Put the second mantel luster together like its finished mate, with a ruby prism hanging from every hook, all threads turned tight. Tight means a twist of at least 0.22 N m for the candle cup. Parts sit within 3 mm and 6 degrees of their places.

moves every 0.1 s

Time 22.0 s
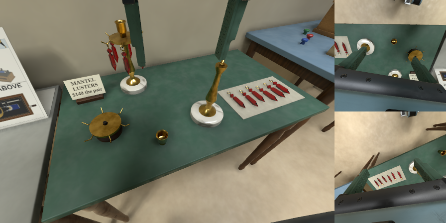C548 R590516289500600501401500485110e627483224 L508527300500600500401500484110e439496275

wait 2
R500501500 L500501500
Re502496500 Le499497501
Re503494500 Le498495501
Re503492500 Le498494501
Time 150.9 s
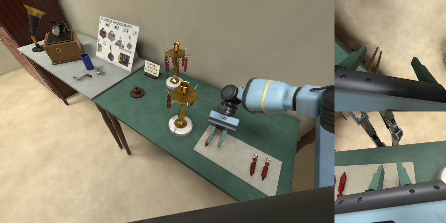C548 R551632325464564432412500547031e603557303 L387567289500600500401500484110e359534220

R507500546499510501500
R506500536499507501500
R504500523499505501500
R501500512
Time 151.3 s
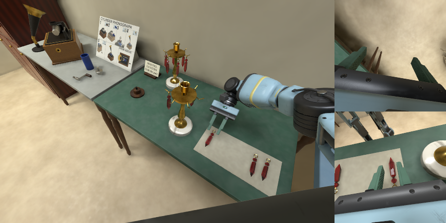C548 R553632338456562435417500556031e593563306 L387567289500600500401500484110e359534220

hold
hold
hold
R500504499500501499500
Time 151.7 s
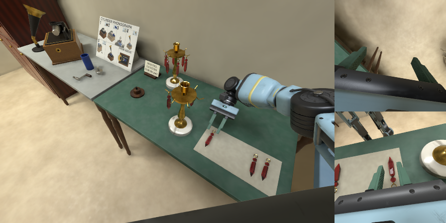C548 R553632339456563435417500556031e591564307 L387567289500600500401500484110e359534220

R500509498
R499516497
R499520497501501500500
R499519498
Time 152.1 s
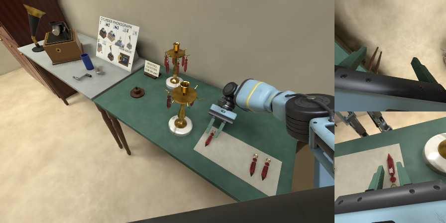C548 R553640337456563436418500557031e590567306 L387567289500600500401500484110e359534220

R500515499
R500511500
R500507500
R500503500
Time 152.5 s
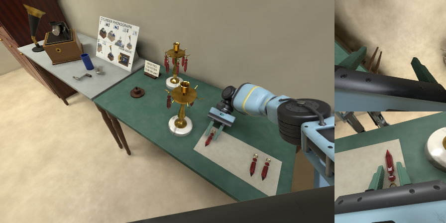C548 R553644337456563437418500557031e587571306 L387567289500600500401500484110e359534220

hold
hold
R500500500500500500481
hold
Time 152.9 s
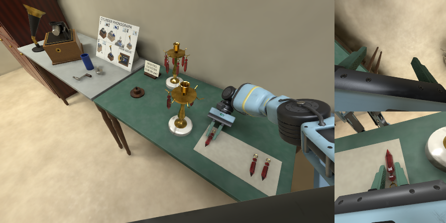C548 R553644337456563437418500557017e587571306 L387567289500600500401500484110e359534220

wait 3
R500500500500500500496
hold
hold
R500495500
R500488500
R500478499501500499500
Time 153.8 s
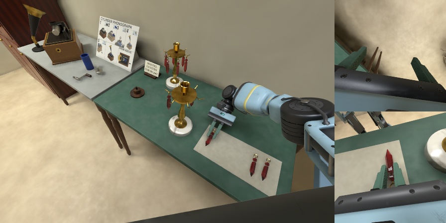C548 R553642337456564437418500557016e589569306 L387567289500600500401500484110e359534220

R500470496502501498500
R499466492505502496500e537464494
R499466488507502495500e537461491
R498464485508502494500
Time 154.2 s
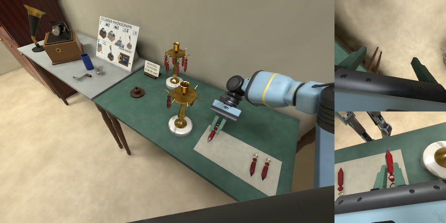C548 R552630335458569441419500559016e604555303 L387567289500600500401500484110e359534220

R498461482509503493500
R498457481511503492500
R498455480512503491500
R497454479511503490500e519465482
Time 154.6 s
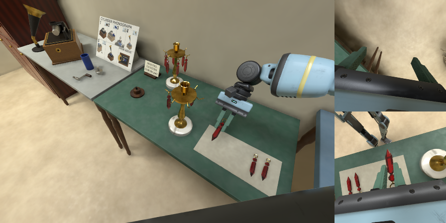C548 R552610327465584458422500563016e618540295 L387567289500600500401500484110e359534220

R496456480511503490500
R493460483511503490500
R489466487511503490500
R485471491511503489500
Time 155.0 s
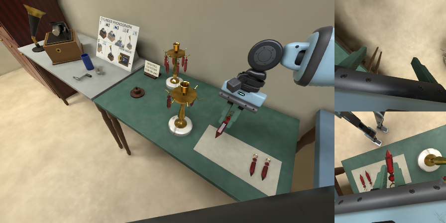C548 R548592320477594475425500567016e622527289 L387567289500600500401500484110e359534220

R479478495511503489500
R474485498511503490500e475474512
R470491502510504490500e465472516
R465497506510504489500e456475520
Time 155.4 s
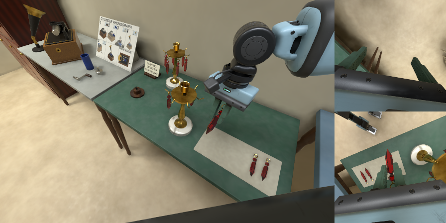C548 R537584319492599492429500570016e611516294 L387567289500600500401500484110e359534220

R460504511511503489500
R456509513511503489500
R454511515511503489500
R455511515510503490500
